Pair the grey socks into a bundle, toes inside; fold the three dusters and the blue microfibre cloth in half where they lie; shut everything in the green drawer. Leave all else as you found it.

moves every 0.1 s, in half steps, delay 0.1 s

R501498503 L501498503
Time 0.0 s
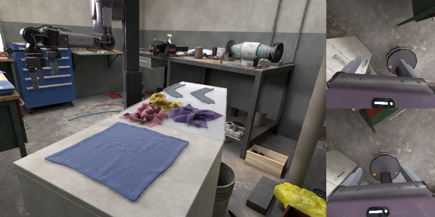C521 R334567569500600500470500595110e381515647 L358565483500600500470500595110e419516549

R490490513499500502500 L494490509499500502500
R475478531497500507500 L482478519498500506500
R460468547496500509500 L469468529496500509500
R451462560496500511500 L464462537495500513500
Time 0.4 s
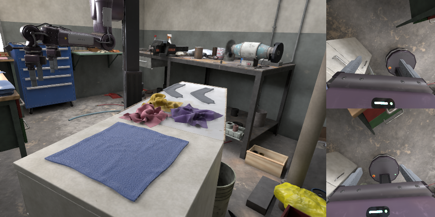C521 R330564573497600499470500595110e381516649 L355563485497600499470500595110e419516550

R444456566495500513500 L458456542494500515500e508500512
R440450571496500516500 L455452543494500515500e509500504
R438450570496500516500 L453452542496500516500e507500498
R437450572496500516500 L453452542496500516500e507500494
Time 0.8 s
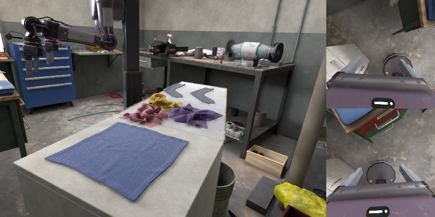C521 R317554588486599496470500595110e382516658 L345553494486599495470500595110e421516553

R438450570494500515500 L453452542495500513500e506500485
R442454565495500513500 L457456539495500513500e505500481
R452460556497502512500 L463462535497500514500e502500477
R458464548497502512500 L469466529497500512500
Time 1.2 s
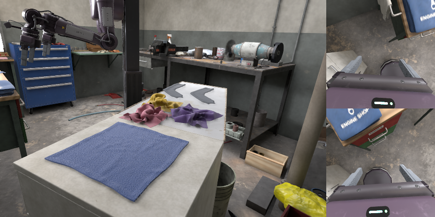C521 R304543603476597492470501595110e385516662 L335543503476597492470500595110e423516550

R472476532499500508500 L479476520
R490490513
hold
hold
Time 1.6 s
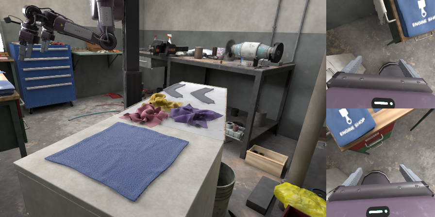C521 R299539609472596491470500595110e386516662 L332539506472596491470500595110e423516547

hold
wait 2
R503498503 L503498503
hold
L504498501
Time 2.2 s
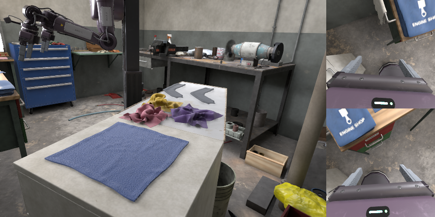C521 R299539609472596491470500595110e386516662 L332539506472596491470500595110e423516548

hold
L502498501
hold
B500500504
B500500510
B500500517
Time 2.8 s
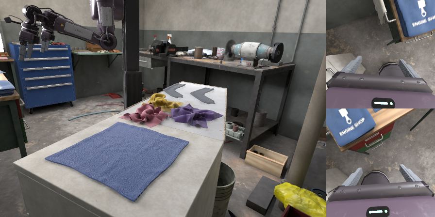C521 R299539608472596491470500595110e386516662 L332539506472596491469500595110e424516547

B500500523
B500500530
B500500536
B500500542
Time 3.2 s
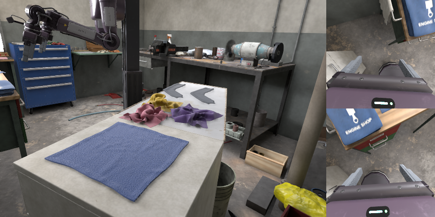C521 R300539598473596489462500592110e381516658 L341539499473596489462500592110e430516548

B500500547
B500500553
B500500558
B500500562
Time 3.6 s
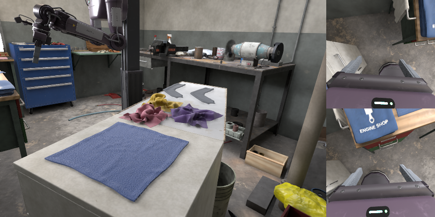C521 R302539583474596485450500587110e375516653 L355539490475596485450500587110e436516550

B500500566
B500500570
B500500574
B500500577
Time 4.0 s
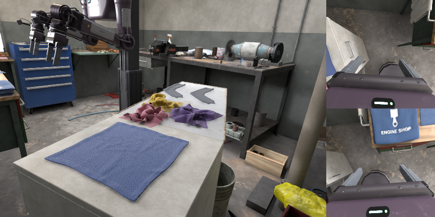C521 R309539560478596481434500575110e367516643 L381539479478596481433500575110e447516554

B500500579
B500500580
B500500582
B500500583
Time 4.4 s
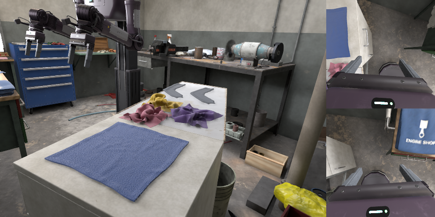C521 R324539534483596476418500557110e360516630 L413539473483596476417500556110e459516562

B500500584
B500500583
B500500582
L499498502498500499500 B500500581
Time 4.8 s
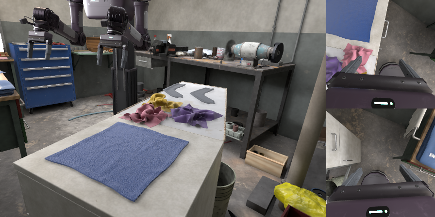C521 R346539512490596472406500534110e356516613 L447539476490596473406500533110e469516574

B500500579
B500500577
B500500574
B500500570
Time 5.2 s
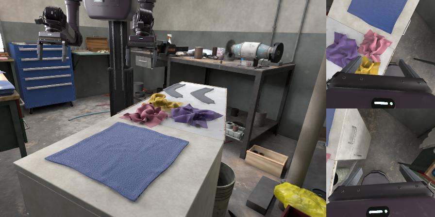C521 R371539497497596471400500510110e356516598 L478539486497595470400500509110e476516587

B500500566
B500500563
B500500558
B500500553
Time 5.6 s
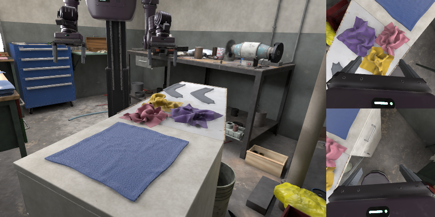C521 R395539489503596471401500489110e360516585 L502539501504595470401500489110e479516599

B500500547
B500500542
B500500536
B500500530
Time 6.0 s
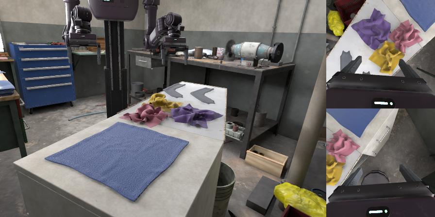C521 R413539487507596471403500474110e364516576 L517539514508595471403500474110e480516608

B500500524
B500500517
B500500510
hold
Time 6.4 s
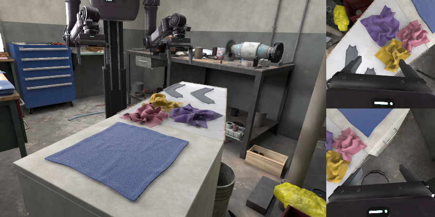C521 R422539487510596472406500467110e366516572 L524539522510595472406500467110e479516613

hold
hold
B500500503
B500500511
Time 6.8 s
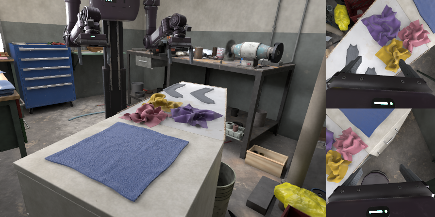C521 R423539487510596472406500466110e366516571 L524539523510595472406500466110e479516613

B500500522
B500500534
B500500544
B500500553
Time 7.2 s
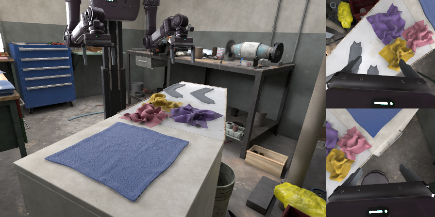C521 R430539487512596473408500460110e369516568 L529539530512595473408500460110e479516617

B500500561
B500500568
B500500572
B500500575
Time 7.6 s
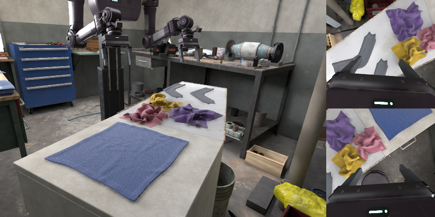C521 R456539492517596476419500442110e380516557 L543539554518595476419500442110e475516631

B500500577
B500500576
B500500573
B500500569
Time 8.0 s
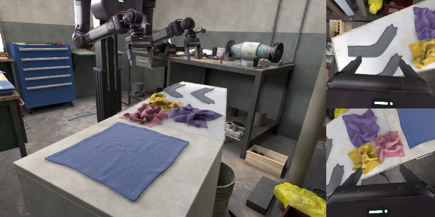C521 R478539502522596480432500426110e389516551 L551539581522595480432500426110e470516640

B500500563
B500500555
B500500547
B500500537
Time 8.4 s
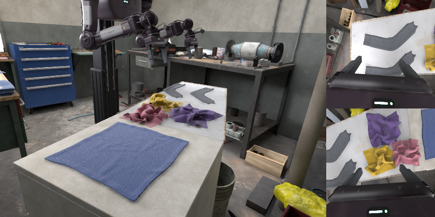C521 R498539515525596484448500415110e401516546 L554539607526595485448500415110e462516649

B500500525
B500500513
hold
hold
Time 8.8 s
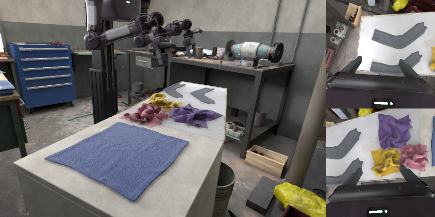C521 R505539522526596487455500411110e406516544 L554539618527595487455500410110e459516653

hold
hold
hold
R502502512502506501460 L492502503502512501460
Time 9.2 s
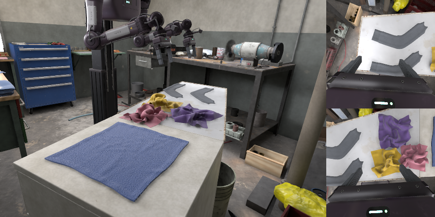C521 R505539522526596487455500411110e406516544 L554539618527595487455500410110e459516653

R506506524503512503460 L487506506506524502460
R507508526505514504460 L486508508506528502460
R508508524505516504500 L486508509506530502460
R507508526505516504500 L484508509506530502460
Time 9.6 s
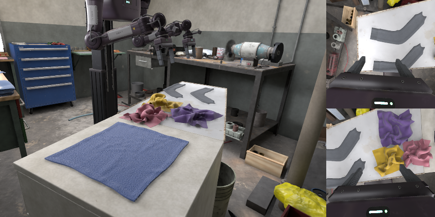C521 R507541526523596487447501415110e408516542 L552541619523596486440503420082e457516650

R507506526503514503460 L484506507506528502470
R507506526503514503460 L486506508506528502500
R507506526505514504470 L486508508506528502500
R509508527506514502500 L486508509506528502500
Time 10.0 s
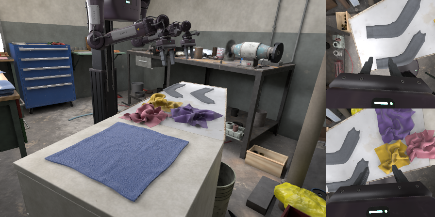C521 R509543532518597487438502422060e411515539 L549543621518597485424505435045e454516647

R509508527506514502500 L486506509506528500500
R507506526505514504500 L486506508506528500500
R506506528505514504500 L486508508506530502500
R507506526505514504500 L484508507506528502500
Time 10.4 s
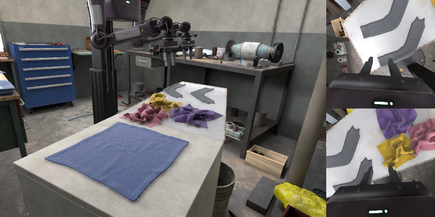C521 R511544538515598489430503429044e416515539 L546544623514598486412506454045e453516646

R507508526503514503500 L484506507506528502500
R507506526504514501500 L486506509506528502500
R507506526506514502500 L486508509506528502500
R507506526505514504500 L484508509507528503500
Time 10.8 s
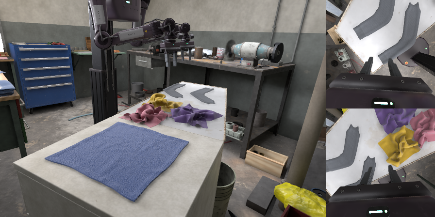C521 R514546544511599491422503437044e420515540 L543546625510599488404506474045e451515645

R507508526505516504500 L486508509507528503500
R509508527505516504500 L487508510506530502500
R509506527505514504500 L486506508506530502500
R507506526503514503500 L484506507506528502500
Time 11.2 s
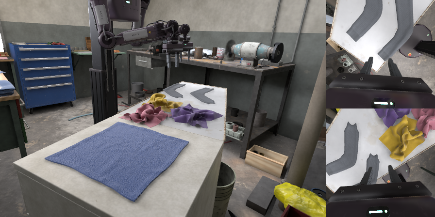C521 R516548550507600494415502447044e424514542 L541548627505599491400505497045e451515645

R506506528504514501500 L486506509506528502500
R507506526506514502500 L486506509506528502500
R508508524505514504500 L486508508506528502500
R507508526505514504500 L486508508506528500500
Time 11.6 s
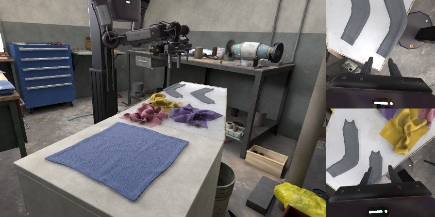C521 R518550556504600496410502457044e428514544 L538550629502600495402503519045e450515645

R507506526505514504500 L486506509506528500500
R507504526504514501500 L486506509506528502500
R506506524504514501500 L488506508506526502500
R502504516 L492502503504516501500
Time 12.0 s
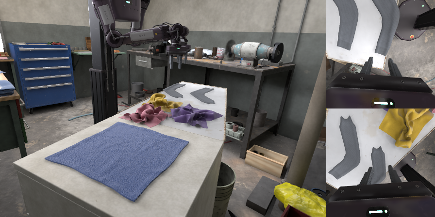C521 R520552562501600499406501467044e432513547 L536552631500600499408501540045e448515647

L496500500500506500500
R498498499500500500500
L496498499
hold
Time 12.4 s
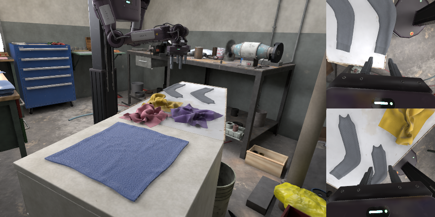C521 R521552563500600500405500469044e433513548 L535552631500600500411500545045e448515647

hold
R496500499 L496498499
R495500496 L495498496 B500501500
R495498491 L494498493 B500503500
R494498489 L495498491 B500505500
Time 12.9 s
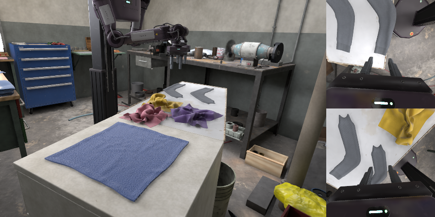C521 R521552563500600500405500469044e433513548 L535552631500600500410500545045e448515647

R492498488 L494500489 B500507500
R490500487 L491500486 B500508500
R491500486 L489498485 B500509500
R489498483 L489498483 B500510500
